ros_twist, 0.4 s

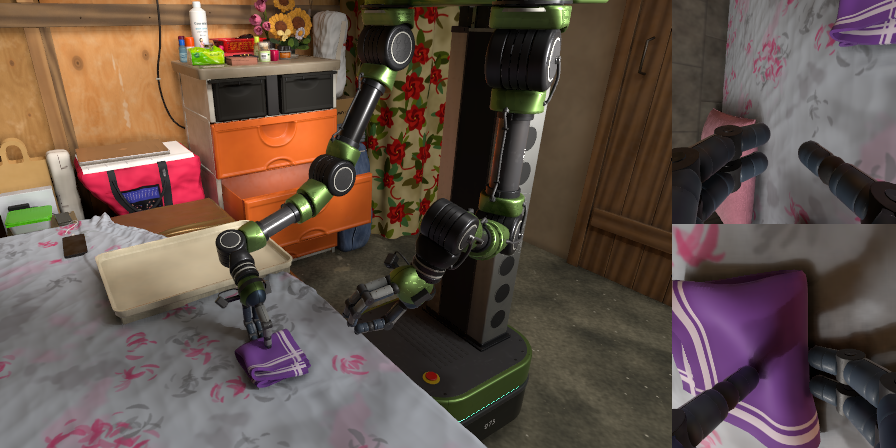R 592 12 495, 0 44 -90, 0 -90 -44, 35, tips 0 -27 145, 12 25 146, -12 25 146. L 517 288 691, 82 -26 -51, -53 0 -85, 20, tips 0 19 146, 12 -18 146, -12 -18 146. Base. Camera 911 847 1192, -48 -77 -41, -85 53 0

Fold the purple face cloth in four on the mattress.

right_twist: {linear: {x: 0.000, y: 0.009, z: -0.001}, angular: {x: 0.16, y: -0.01, z: 0.00}}
right_gripper: {position: 0.022}
right_thumb: {thumb_x: 0.000, thumb_y: 0.017, thumb_z: 0.000}
right_index: {index_x: 0.000, index_y: -0.014, index_z: -0.002}
right_middle: {middle_x: 0.000, middle_y: -0.013, middle_z: -0.001}
left_twist: {linear: {x: 0.000, y: 0.000, z: 0.000}, angular: {x: 0.00, y: 0.00, z: 0.00}}
left_gripper: {position: 0.020}
left_thumb: {thumb_x: 0.000, thumb_y: 0.000, thumb_z: 0.000}
left_index: {index_x: 0.000, index_y: 0.000, index_z: 0.000}
left_middle: {middle_x: 0.000, middle_y: 0.000, middle_z: 0.000}
cmd_vel: {linear: {x: 0.000, y: 0.000}, angular: {z: 0.000}}
